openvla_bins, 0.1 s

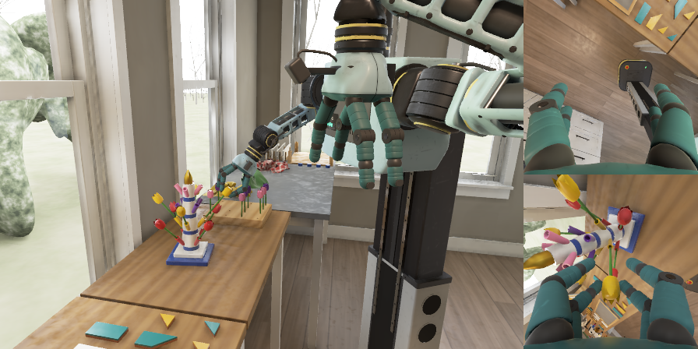R -117 51 1196, -59 81 -1, 78 58 25, 40, tips 19 -28 131, 19 28 131, -19 19 132, -19 -18 132. L 114 -15 455, -1 97 26, -30 -25 92, 112, tips 19 66 131, 19 -66 131, -19 -66 131, -19 66 131. Base. Camera 604, 1 -97 -26

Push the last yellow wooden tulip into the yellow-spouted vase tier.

125 131 129 128 128 128 93 128 128 128 128 128 128 128 128 128 128 128 128 128 128 128 128 128 128 255 128 128 128 128 128 128 128 128 128 128 128 128 128 128 128
